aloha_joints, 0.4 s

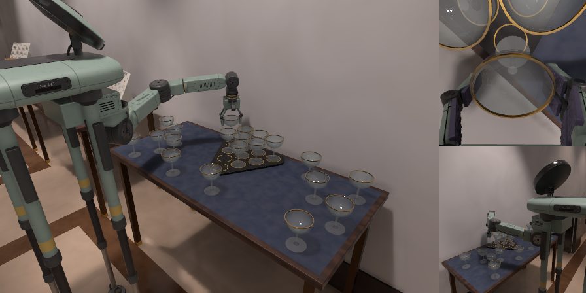R joints -28 100 90 70 90 95 89, 871 -48 137, 11 14 -98, -76 65 1, 86. Torso joints 584. Base. Camera -243 -1039 714, 64 63 -44, 69 -73 -3
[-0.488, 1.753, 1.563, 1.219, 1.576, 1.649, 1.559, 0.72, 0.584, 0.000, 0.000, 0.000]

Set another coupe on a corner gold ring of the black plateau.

[-0.487, 1.746, 1.567, 1.227, 1.580, 1.640, 1.550, 0.64, 0.584, 0.000, 0.000, 0.000]
